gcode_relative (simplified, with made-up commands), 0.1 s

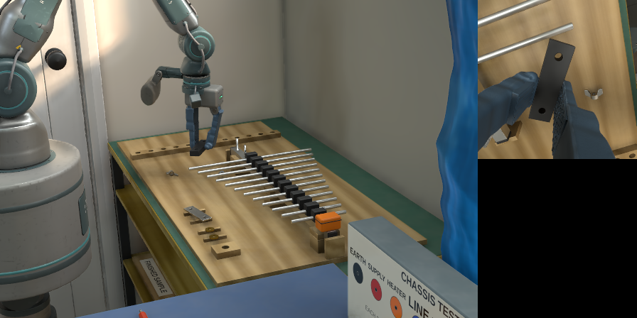R 450 63 107, -5 3 -100, -87 48 6, 22. Base. Camera 177 -1748 707, 19 92 -33, 97 -22 -5

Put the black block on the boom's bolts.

G91 G1 X12.7 Y-1.1 Z2.9 A-0.5 B-0.2 C4.9 S11.7
